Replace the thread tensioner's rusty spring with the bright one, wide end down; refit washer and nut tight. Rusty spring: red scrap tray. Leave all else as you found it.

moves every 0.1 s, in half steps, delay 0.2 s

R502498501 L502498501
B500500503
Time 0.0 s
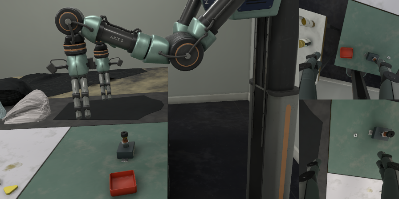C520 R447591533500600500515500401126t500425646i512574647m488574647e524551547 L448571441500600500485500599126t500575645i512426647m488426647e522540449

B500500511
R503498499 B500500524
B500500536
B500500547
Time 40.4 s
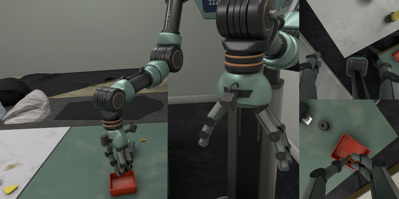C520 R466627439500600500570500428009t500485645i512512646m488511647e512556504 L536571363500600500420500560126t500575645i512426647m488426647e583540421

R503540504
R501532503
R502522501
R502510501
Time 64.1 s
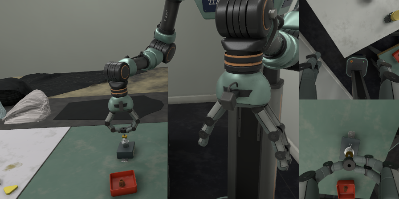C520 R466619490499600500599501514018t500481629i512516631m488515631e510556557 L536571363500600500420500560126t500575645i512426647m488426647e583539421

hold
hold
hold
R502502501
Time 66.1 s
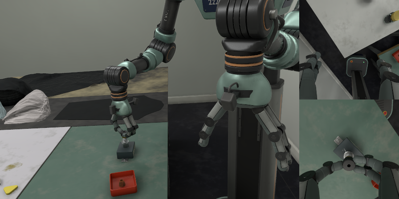C520 R466623491501600500563499422018t500480629i512516631m488516631e510556557 L536571363500600500420500560126t500575645i512426647m488426647e583539421

R502494501499572502500
R502494501500530500500
hold
hold
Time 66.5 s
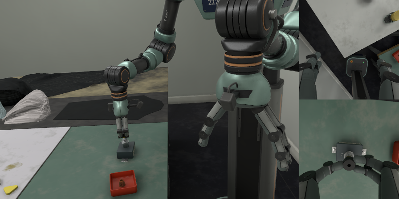C520 R466623491500600500505500400018t500481630i512516631m488516631e510556558 L536571363500600500420500560126t500575645i512426647m488426647e583540421

R502498501
hold
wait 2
R502496501t500507496i500493496m500493496
R502494501t500503499i500497499m500497499
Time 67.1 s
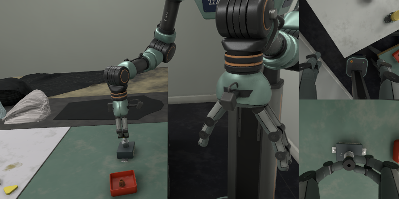C520 R466623491500600500504500400018t500481630i512516631m488516631e510556557 L536571363500600500420500560126t500575645i512426647m488426647e583540421

Rt500499500i500501500m500501500
Rt500498500i500502500m500502500
R503494499t500497500i500503500m500504500
R504494497t500496500i500504500m500504500
R504494493t500490501i500510500m500511500
R503492490t500486504i500518506m500518506
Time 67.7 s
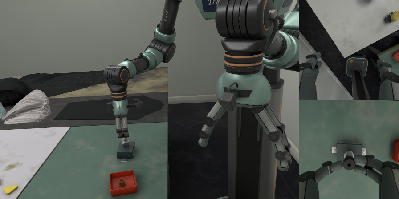C520 R466622491500600500504500400022t500478630i512518631m488517631e510556557 L536571363500600500420500560126t500575645i512426647m488426647e583539421

R501492489t500483511i500520514m500520514
R502490488t500476514i500523513m500523513
R504492488t500477511i500523509m500523509
R503490486t500484505i500517503m500517503
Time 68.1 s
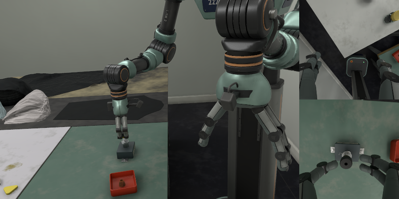C520 R466621489500600500504500400052t500465635i512534638m488534638e510556556 L536571363500600500420500560126t500575645i512426647m488426647e583539421

R502492488t500493501
R501492485t500497499
R504496484t500499499m500502500
R503498481
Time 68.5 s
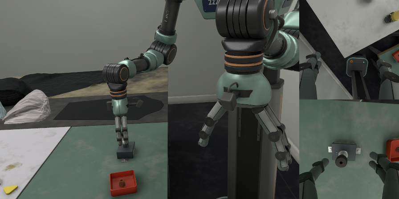C520 R466620487500600500504500400097t500442646i512556646m488556646e511557553 L536571363500600500420500560126t500575645i512426647m488426647e583539421

R502498483
R505498482
R514498483
R526498482
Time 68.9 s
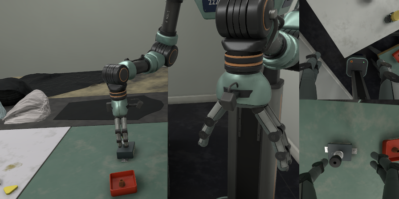C520 R467620483500600500504500400099t500442645i512558646m488558646e512559549 L536571363500600500420500560126t500575645i512426647m488426647e583540421

R526498478
R521498473t500503501
R506496469t500504501
R492498468t500505502
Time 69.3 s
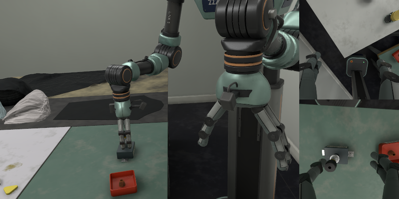C520 R470620480500600500504500400103t500438644i512558646m488558646e516560544 L536571363500600500420500560126t500575645i512426647m488426647e583540421

R477498476499498502500
R465498485t500504501
R457500499
R461502513
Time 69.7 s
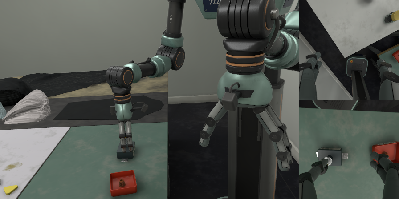C520 R471620474501600500503500400099t500442646i512558646m488558646e517561538 L537571363500600500420500560126t500575645i512426647m488426647e583539421

R473500524t500496499
R485498533t500494499
R502498535t500493499
R514498533t500491499
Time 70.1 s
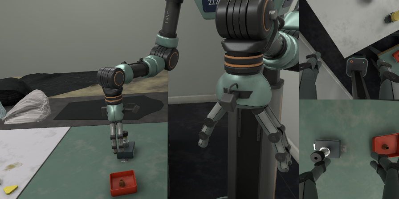C520 R464620473500600500504500400094t500447646i512558646m488558646e511560538 L536572363500600500420500560126t500575645i512426647m488426647e583540421

R527500526t500492499
R537498516t500495499
R539498503
R536498492
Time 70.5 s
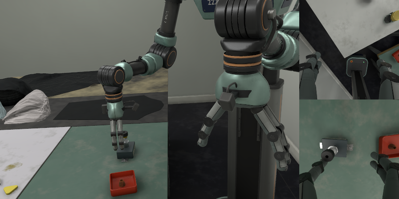C520 R464620480500600500505500400102t500439645i512558646m488558646e511559545 L536571363500600500420500560126t500575645i512426647m488426647e583540421

R526500482t500502500
R516498475t500504500
R502498471t500505501
R489498474t500506501
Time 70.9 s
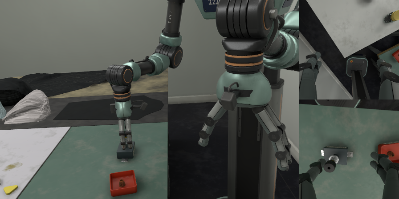C520 R471620479500600500505500400105t500436645i512558646m488558646e517560544 L536571363500600500420500560126t500575645i512426647m488426647e583539421

R476498478t500507501
R464498487t500505501
R454498500t500503501
R460500515 L496498503
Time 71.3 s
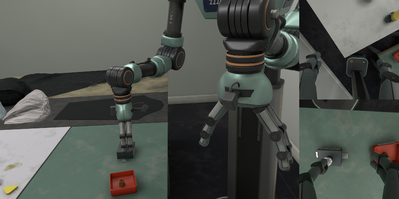C520 R471620474501600500503500400100t500441645i512558646m488558646e517561538 L537571363500600500420500560126t500575645i512426647m488426647e583539421

R472500526t500496500
R485500533t500494499
R502500535t500493499
R516500534t500492499
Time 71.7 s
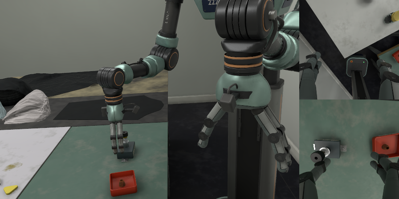C520 R463620474500600500504500400094t500447646i512558646m488558646e511560539 L536572363500600500420500560126t500575645i512426647m488426647e583539421

R529500527t500493499
R539498517t500496499
R539498503t500499500
R534498491t500501500
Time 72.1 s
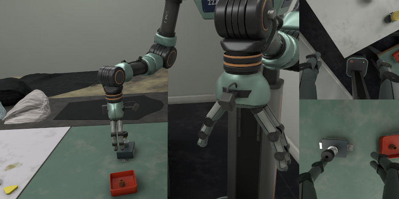C520 R463620479500600500505500400101t500440645i512558646m488558646e511559545 L536571363500600500420500560126t500575645i512426647m488426647e583540421

R524498481t500503500
R514498474t500504501
R502498471t500505501
R487498473t500507501
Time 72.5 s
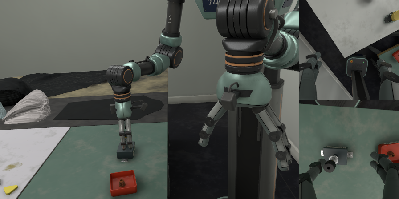C520 R470620479500600500505500400105t500436645i512558646m488558646e517560544 L536571363500600500420500560126t500575645i512426647m488426647e583539421

R473498479
R463498489t500505501
R455500503t500502501
R464502517t500499500
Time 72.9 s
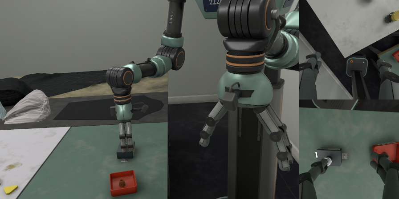C520 R471620473501600500503500400099t500442645i512558646m488558646e517561538 L537571363500600500420500560126t500575645i512426647m488426647e583539421

R474500527t500496500
R488498535t500495499
R503498536t500493499
R517498532t500492499
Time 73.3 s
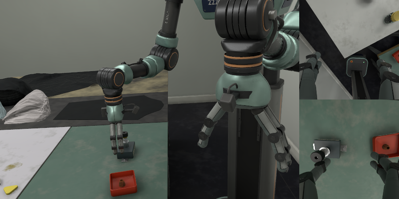C520 R463620474500600500504500400094t500447646i512558646m488558646e511560539 L536572363500600500420500560126t500575645i512426647m488426647e583539421

R530500525t500492499
R541500517t500492498
R549500506
R545498493
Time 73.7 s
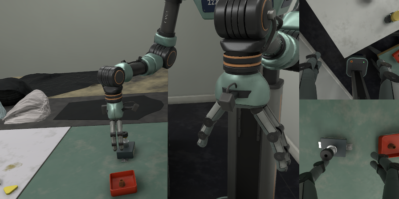C520 R463620479499600499506499400098t500442646i512558646m488558646e511559545 L535571363500600500420500560126t500575645i512426647m488426647e583540421

R529498479t500502500
R513498473t500503501
R497500471t500504501
R487500474t500506502
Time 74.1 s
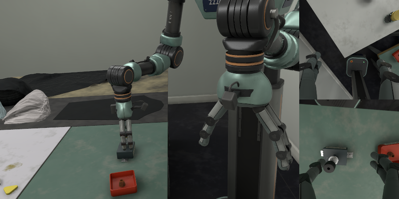C520 R471620479500600500505500400105t500436644i512558646m488558646e517561544 L537571363500600500420500560126t500575645i512426647m488426647e583540421

Rt500510502
R488496489t500514503
Rt500517503
Rt500519504
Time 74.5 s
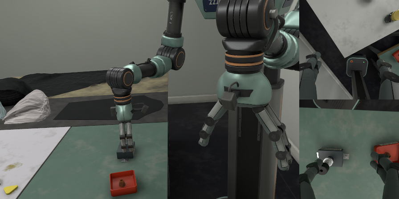C520 R471621475501600501503501400111t500429643i512558646m488558646e518561539 L536571363500600500420500560126t500575645i512426647m488426647e583539421

R487496491t500521504
R475494487t500523504
R463494484t500524503
R451496489t500526503
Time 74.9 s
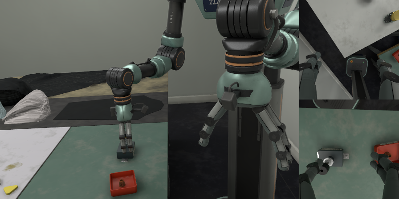C520 R471621475501600501502501400110t500431643i512558646m488558646e517561538 L536571363500600500420500560126t500575645i512426647m488426647e583539421

R443496496t500527503
R441494504t500528503
R443496512t500527502
R450498516t500526501
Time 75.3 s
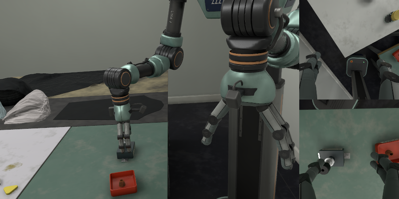C520 R470621476503600502498502400107t500434644i512558646m488558646e514561538 L538571363499600500420499560126t500575645i512426647m488426647e583539421

R456498517
R455500521
R456500519494478506500t500516501
R480500516496470500500t500517501
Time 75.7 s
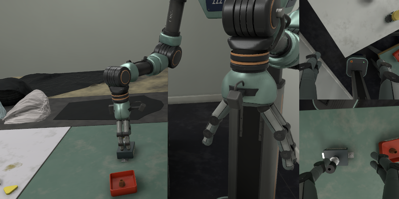C520 R469620480502600502496502400095t500446646i512558646m488558646e513560544 L538571363499600500420499560126t500575645i512426647m488426647e583539421

R506498522498460499500t500503500i500495500m500495500
R521496528499448502500t500489499i500487500m500487500
R522494530499442502500t500485499i500487500
R514500528500440500500t500488499i500487495m500487496
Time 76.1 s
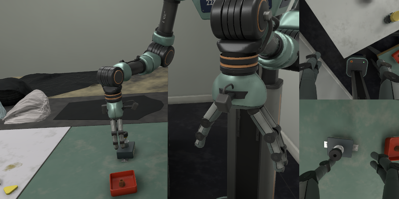C520 R463621484501600500514500401081t500459647i512557646m488557646e509558549 L535572363501600500420500560126t500575645i512426647m488426647e583539421

R505504523500438500500i500487489m500488490
R500508516500438500500i500487485m500486485
R501508512500440500500i500489489m500488488
R502508508500442500500i500490494m500489493
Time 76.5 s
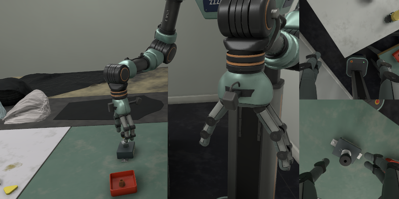C520 R466621490500600500553500415079t500444646i512540642m488541643e510556556 L537571363500600500420500560126t500575645i512426647m488426647e583539421

R503506506500440500500i500490498m500490498
R503506504500440500500t500516500i500498498m500498498
R502504501500440500500t500508500i500497500m500497500
R501502498500444500500t500504500i500495500m500495500
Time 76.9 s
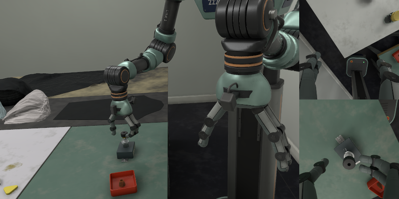C520 R466623491500600500583500444066t500443646i512527631m488526631e510556557 L536571363500600500420500560126t500575645i512426647m488426647e583539421

R501500498500452500500t500496499i500496500m500495500
R502498501500466500500t500494500i500495500m500495500
R502498501500480500500t500494500i500495500m500495500
R502498501499490502500t500494500i500495500m500495500
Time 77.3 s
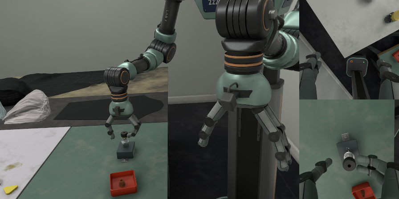C520 R466624491500600500597500476055t500451646i512523631m488523631e511556557 L536571363500600500420500560126t500575645i512426647m488426647e583539421

R502498501t500490500i500495500m500495500
R502498501500500500500t500490500i500495500m500495500
R502498501t500492500i500495500m500500499
Rt500505502i500497498m500496498
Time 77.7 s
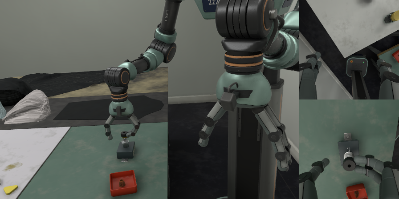C520 R466624491500600500599500489057t500443646i512517631m488517631e511556557 L536571363500600500420500560126t500575645i512426647m488426647e583539421

Rt500520502i500492495m500492495
Rt500533501i500488492m500487493
Ri500489495m500488495
Rt500503502i500506510m500506510
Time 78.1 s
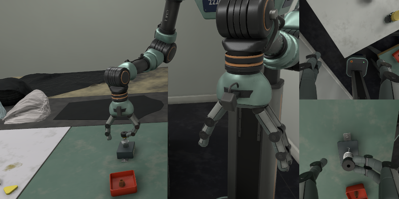C520 R467624491500600500599500489055t500443647i512515630m488515630e511556557 L536571363500600500420500560126t500575645i512426647m488426647e583539421

Rt500473501i500541520m500541520
Rt500462499i500559517m500560517
Rt500468496i500550508m500550508
hold
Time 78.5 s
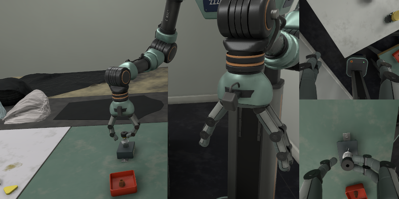C520 R467624491500600500599500489046t500457650i512521640m488520640e511556557 L537571363500600500420500560126t500575645i512426647m488426647e583539421

Ri500512497m500512497
Rm500506498
hold
hold
